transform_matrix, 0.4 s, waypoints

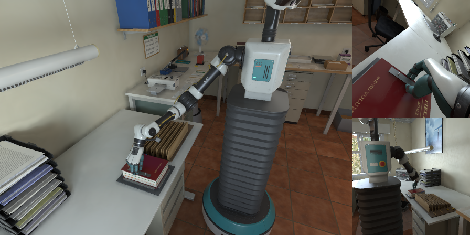R 506 -520 88, 3 0 -100, 100 5 3, 18, tips 15 30 123, 23 64 125, 6 63 125, -10 41 57, -21 38 54. Base. Camera 1108 -7 864, -78 -36 -51, -40 92 -4
matrix: -0.048 0.998 0.027 0.506 0.999 0.049 -0.002 -0.520 -0.003 0.027 -1.000 0.088; gripper: 0.018; thumb: 0.015 0.030 0.123; index: 0.023 0.064 0.125; middle: 0.006 0.063 0.125; ring: -0.010 0.041 0.057; little: -0.021 0.038 0.054
base: 0.000 0.000 0.000

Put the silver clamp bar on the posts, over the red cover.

matrix: -0.049 0.998 0.028 0.506 0.999 0.049 -0.002 -0.520 -0.004 0.028 -1.000 0.089; gripper: 0.030; thumb: 0.015 0.023 0.124; index: 0.023 0.070 0.125; middle: 0.006 0.071 0.125; ring: -0.010 0.040 0.061; little: -0.021 0.038 0.057
